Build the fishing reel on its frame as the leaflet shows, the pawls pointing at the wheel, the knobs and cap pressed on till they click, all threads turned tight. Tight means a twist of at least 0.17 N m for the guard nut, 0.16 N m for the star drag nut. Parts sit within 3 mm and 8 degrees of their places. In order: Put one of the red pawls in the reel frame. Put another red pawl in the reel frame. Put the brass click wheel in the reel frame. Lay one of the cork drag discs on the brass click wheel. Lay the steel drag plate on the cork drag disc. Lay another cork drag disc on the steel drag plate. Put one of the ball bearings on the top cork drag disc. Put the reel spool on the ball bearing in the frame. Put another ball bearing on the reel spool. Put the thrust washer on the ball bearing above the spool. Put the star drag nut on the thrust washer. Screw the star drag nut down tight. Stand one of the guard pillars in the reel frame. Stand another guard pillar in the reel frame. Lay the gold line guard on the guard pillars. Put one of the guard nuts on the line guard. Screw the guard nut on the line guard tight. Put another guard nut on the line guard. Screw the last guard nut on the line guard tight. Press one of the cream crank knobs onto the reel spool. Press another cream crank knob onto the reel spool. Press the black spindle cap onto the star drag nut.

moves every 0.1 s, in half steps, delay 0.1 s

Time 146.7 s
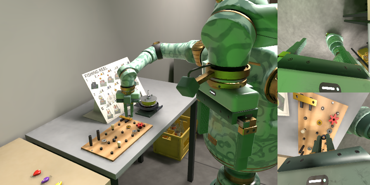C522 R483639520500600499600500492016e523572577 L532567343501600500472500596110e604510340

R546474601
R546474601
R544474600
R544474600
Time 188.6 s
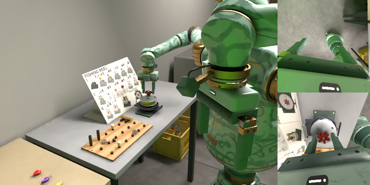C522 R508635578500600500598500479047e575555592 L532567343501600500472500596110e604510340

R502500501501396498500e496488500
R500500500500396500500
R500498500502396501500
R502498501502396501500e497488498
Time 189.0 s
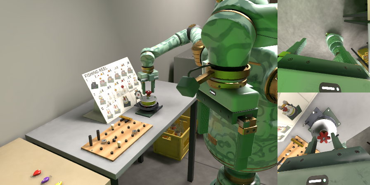C522 R507635579500600500585500552047e574553592 L532567343501600500472500596110e604509340

R500498500500396500500
R500500500500396500500
R500500500500396500500e494492499
R502500501501396498500
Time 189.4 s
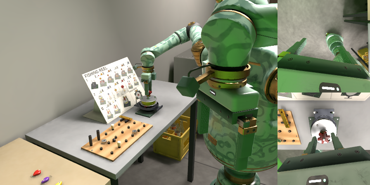C522 R508635579500600500525500597047e573550591 L532567343501600500472500596110e604510340

R500498500500396500500
R500500500500396500500e498490499
R500500500500396500500
R500500500500396500500
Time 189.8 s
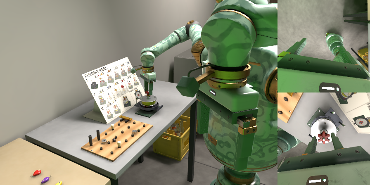C522 R508635579500600500452500588047e572548591 L532567343501600500472500596110e604510340

R500498500500396500500e497492498
R502498501500402500500
R500498500500438500500
R500500500500484500478
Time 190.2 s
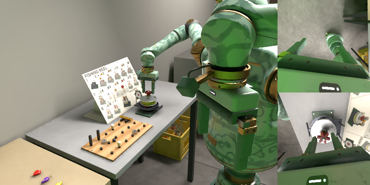C522 R508635579500600500406500535047e571546591 L532567343501600500472500596110e604510340

R500500500500538500500
R500500500500580500500e505510503
R500500500500602500500
R500500500500606500500
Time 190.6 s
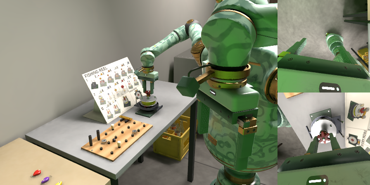C522 R508635579500600500424500564037e571546591 L532566343501600500472500596110e604510340

R500500500500604500500e508514502
R500500500500604500500
R500500500500604500500
R501500498499606502500
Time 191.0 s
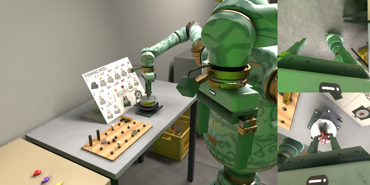C522 R507635579500600500489500599037e572549591 L532567343501600500472500596110e604510340

R501500498499606502500e511512502
R501500498500604500500
R501500498499604502500
R501500498499604502500e506514501
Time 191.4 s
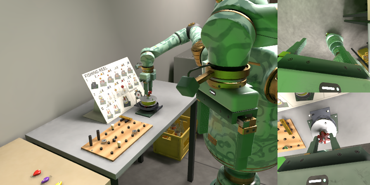C522 R508635579500600500561500579037e573551592 L532567343501600500472500596110e604510340

R501500498499604502500
R501502498499604502500
R501502498499606502500e504516500
R501502498499604502500
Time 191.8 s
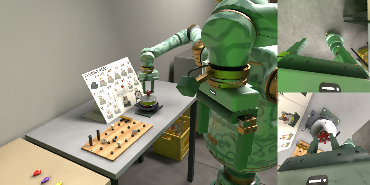C522 R508635579501600500599499515037e574553592 L532567343501600500472500596110e604509340

R501502498499604502500
R501502498499604502500e511516502
R501502498499606502500
R501502498499604502500
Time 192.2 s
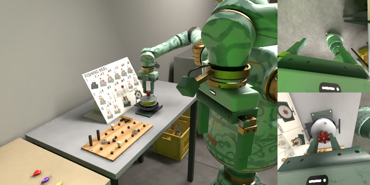C522 R508635579501600500582499443037e575556592 L532566343501600500472500596110e604510340

R501502498499604502500e507518500
R501502498499598502500
R501502498501562503500
R501502498501524503500
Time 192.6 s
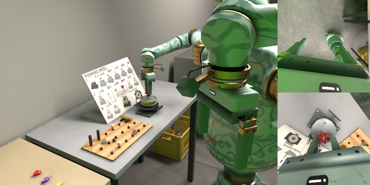C522 R508635579501600500525500403037e576559592 L532567343501600500472500596110e604510340

hold
R501502498500500500500
hold
R501502498500492500510
R501502498500456500500
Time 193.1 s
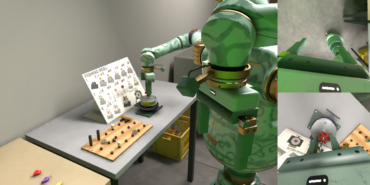C522 R508635579500600500520500402037e576560592 L532567343501600500472500596110e604510340

R500500500500418500500e496492500
R500498500500400500500
R500498500502396501500
R500500500502396501500e496486500
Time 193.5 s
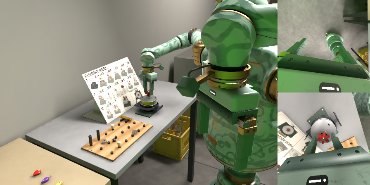C522 R508635579500600500564500423047e575558592 L532567343501600500472500596110e604510340

R500500500500396500500
R500500500500396500500
R500500500500396500500e494490499
R500498500500396500500
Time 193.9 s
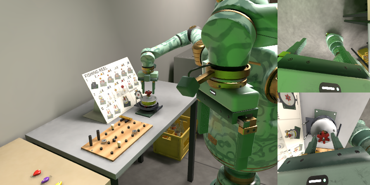C522 R508635579500600500599500488047e574554592 L532567343501600500472500596110e604509340

R502498501500396500500
R502498501502396501500e498488499
R500500500502396501500
R500500500500396500500
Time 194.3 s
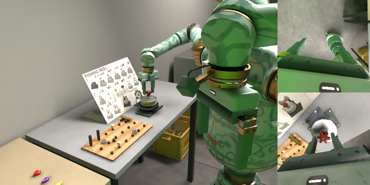C522 R508635579500600500580500560047e574552592 L532566343501600500472500596110e604509340

R500500500501396498500e494492499
R500498500502396501500
R500498500500396500500
R502498501500396500500
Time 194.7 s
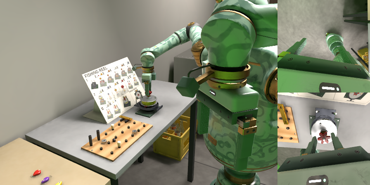C522 R507635579500600500516500599047e572550591 L532567343501600500472500596110e604510340

R500500500500396500500e496494500
R500500500500396500500
R500500500500396500500
R500500500503396499500e492492498
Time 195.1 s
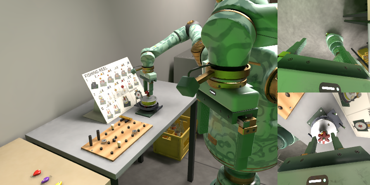C522 R508635579500600500444500583047e571547591 L532566343501600500472500596110e604509340

R500498500502404501500
R500498500500438500500
R502498501500484500478
R502500501500540500500
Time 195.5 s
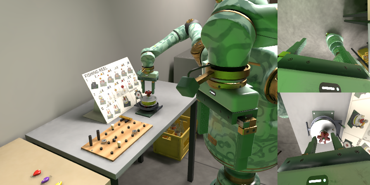C522 R507635579500600500405500533047e571545591 L532567343501600500472500596110e604510340

R500500500500582500500e505512503
R500500500498602499500
R500500500499606502500
R500500500499606502500
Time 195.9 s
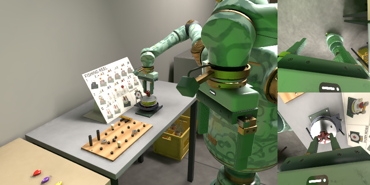C522 R508635579500600500431500572037e571547591 L532566343501600500472500596110e604509340

R500500500499608502500e508514502
R500500500499608502500
R501500498499606502500
R501502498499606502500e506512501
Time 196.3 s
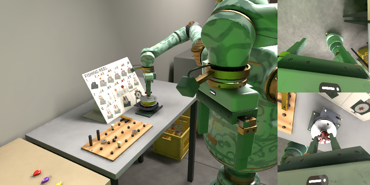C522 R508635579500600500502500600037e572549591 L532567343501600500472500596110e604509340

R501502498499606502500
R501502498499606502500
R501502498499606502500e506516501
R501502498499608502500
